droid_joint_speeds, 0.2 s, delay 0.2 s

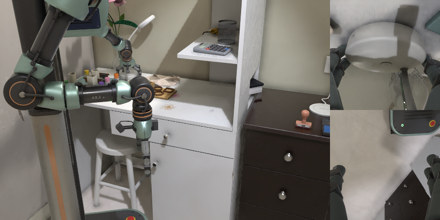R joints -40 9 128 7 -88 -85, 203 -259 846, 0 0 -100, 0 100 0, 126, tips 0 -75 146, 12 74 147, -12 74 147. L joints -19 49 50 21 -33 -8, 212 785 772, 7 57 -82, -99 12 0, 115, tips 0 67 146, 12 -66 147, -12 -65 147. Torso joints 834. Base. Camera 135 -1198 1462, 13 89 -43, 99 -15 -2

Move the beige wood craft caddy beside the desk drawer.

[0.00, 0.00, 0.00, 0.00, 0.00, 0.00, 0.00, 0.000, 0.000, 0.000, 0.000, 0.000, 0.000, 0.000, 0.000, 0.000, -0.15, 0.07, 0.16, 0.06, 0.02, 0.11, 0.00, 0.000, 0.018, 0.000, 0.000, -0.016, -0.001, 0.000, -0.023, 0.000, 0.001, 0.000, 0.000, 0.00]
